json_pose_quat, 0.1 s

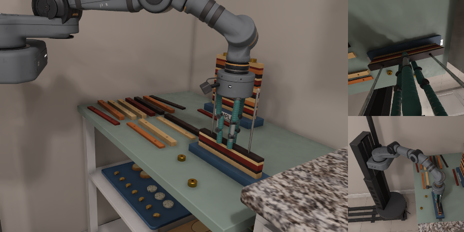R 670 -177 86, 0 -1 -100, 78 -62 0, 32. Base. Camera 312 -924 442, 24 91 -34, 97 -23 5
{"arm": {"position": [0.670, -0.177, 0.086], "rotation": [0.001, 0.901, 0.434, -0.003], "gripper": 0.032}, "base": [0.000, 0.000, 0.000]}

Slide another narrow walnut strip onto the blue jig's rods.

{"arm": {"position": [0.670, -0.176, 0.086], "gripper": 0.044}}
